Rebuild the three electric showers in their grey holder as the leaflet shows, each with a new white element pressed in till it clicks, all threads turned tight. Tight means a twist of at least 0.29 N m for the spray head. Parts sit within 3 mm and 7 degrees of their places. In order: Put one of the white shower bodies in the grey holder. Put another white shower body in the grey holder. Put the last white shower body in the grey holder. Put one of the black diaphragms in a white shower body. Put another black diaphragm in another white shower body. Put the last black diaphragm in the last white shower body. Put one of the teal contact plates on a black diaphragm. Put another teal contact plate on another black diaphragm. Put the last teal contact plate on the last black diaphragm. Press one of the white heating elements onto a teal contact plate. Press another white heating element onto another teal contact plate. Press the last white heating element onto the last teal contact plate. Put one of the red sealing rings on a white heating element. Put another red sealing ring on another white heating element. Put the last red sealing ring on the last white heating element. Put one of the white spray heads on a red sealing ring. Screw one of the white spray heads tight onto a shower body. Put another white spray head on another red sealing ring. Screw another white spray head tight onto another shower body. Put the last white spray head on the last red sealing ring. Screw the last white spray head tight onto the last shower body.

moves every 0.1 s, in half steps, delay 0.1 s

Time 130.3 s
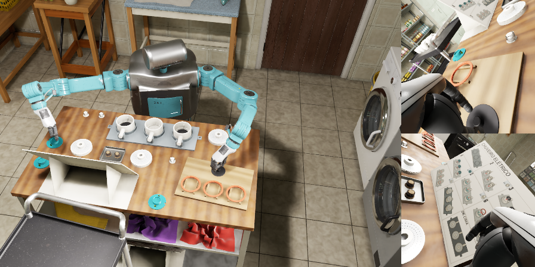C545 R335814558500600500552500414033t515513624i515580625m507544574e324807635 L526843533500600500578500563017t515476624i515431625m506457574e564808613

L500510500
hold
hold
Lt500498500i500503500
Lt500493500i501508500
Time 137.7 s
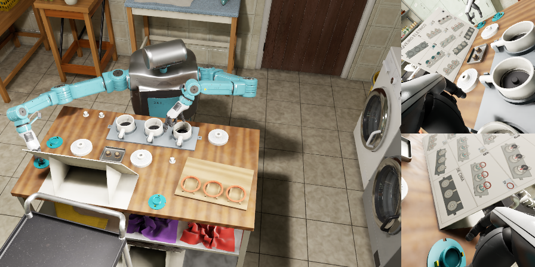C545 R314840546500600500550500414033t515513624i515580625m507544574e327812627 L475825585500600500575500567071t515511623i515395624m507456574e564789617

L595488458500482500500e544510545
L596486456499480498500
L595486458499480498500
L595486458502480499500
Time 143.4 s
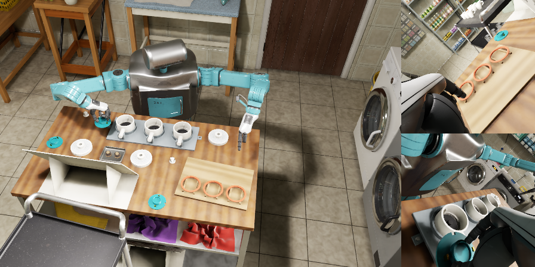C545 R388820593499600499596501527019t515522624i515570625m507544563e327808627 L553814551500600500535500594071t515512623i515395624m507456574e580795636

R588512553502470499500
R576524547501476497500
R552532532501482497500
R529534517502488499500
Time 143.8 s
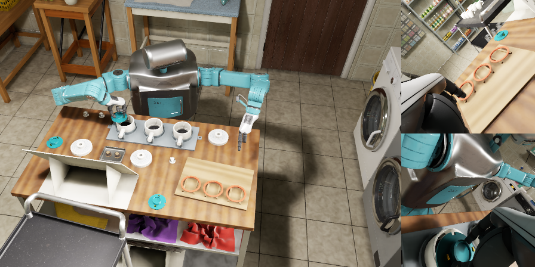C545 R405824603499600499589501546019t515522624i515570625m507544563e332809619 L553814551500600500535500594071t515512623i515395624m507456574e580795636

R512522506
hold
R500500500501500497500
hold
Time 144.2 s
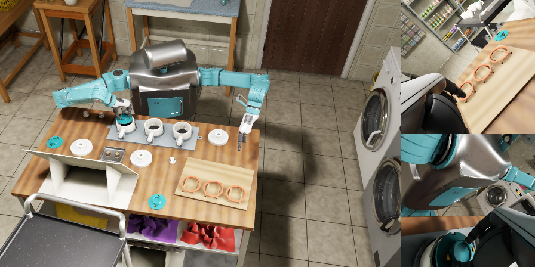C545 R408828605499600500587501550019t515522624i515570625m507544563e332810618 L553814551500600500535500594071t515512623i515395624m507456574e580795636

hold
R501502502494498495500
R501506502486498490500
R499508503480500489500
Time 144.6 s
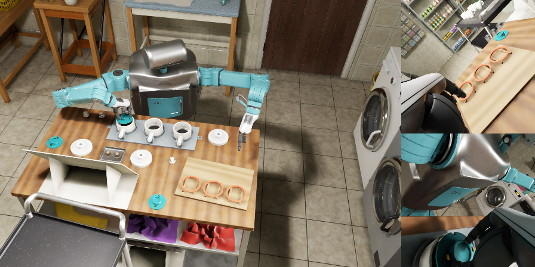C545 R408828605502600497586500551019t515522624i515570625m507544563e330810621 L553814551500600500535500594071t515512623i515395624m507456574e580795636

R499508503483502490500
R499512503490502492500
R497514502
R497514502t501520495m500501499
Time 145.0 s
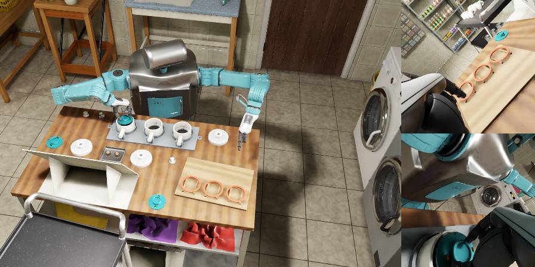C545 R408830605508599487587499550019t515522624i515570625m507544563e327811626 L553814551500600500535500594071t515512623i515395624m507456574e580796636

R499514503501500502500
R502512499505500504500
R502510496510500508500
R503510493517500510500
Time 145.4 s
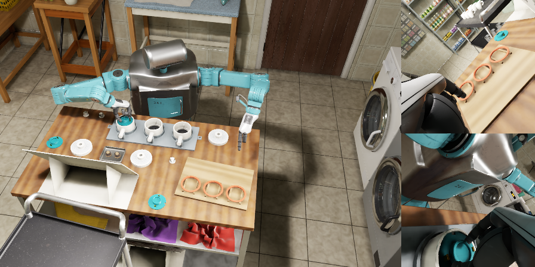C545 R408833605507599488587499550020t515522624i515570625m507545562e327812626 L553814551500600500535500594071t515512623i515395624m507456574e580795636

R504510495521500512500
R502510496
R502508499505500504500
R500506500500498500500
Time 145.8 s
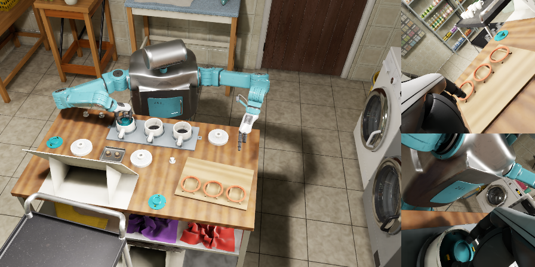C545 R408835604500600500587500550020t515522624i515570625m507545562e331813620 L553814551500600500535500594071t515512623i515395624m507456574e580795636

R500506500500494500500
R500508500
R500510500
R500512500
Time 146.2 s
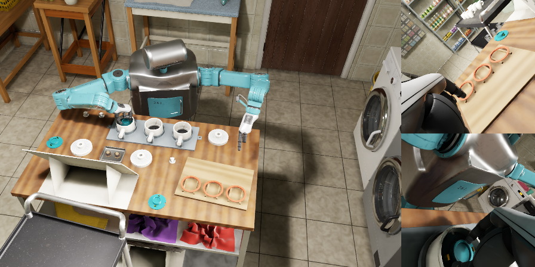C545 R408837604500600500585500552020t515522624i515570625m507545562e331814620 L553814551500600500535500594071t515512623i515395624m507456574e580795636

R500512500
R500508500
hold
hold
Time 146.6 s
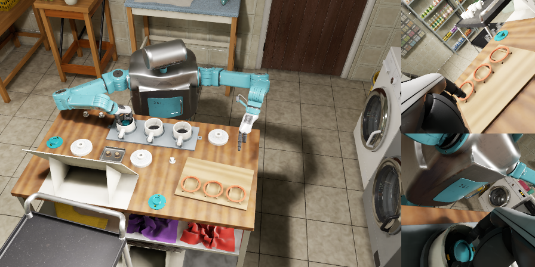C545 R408839604500600500585500552020t515522624i515570625m507545562e331814620 L553814551500600500535500594071t515512623i515395624m507456574e580795636

Rt500515497i502485497
Rt500505499i501495499
Rt500499500i500501500
Rt500499500i500501500
Rt500498500i500501500
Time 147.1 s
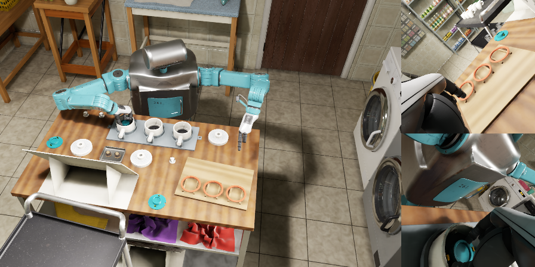C545 R408839604500600500586500552021t515522624i515571625m507545562e331814620 L553814551500600500535500594071t515512623i515395624m507456574e580795636

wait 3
Rt501498500i500502500
hold
Ri500502499
hold
Rt501497499
Ri500503500
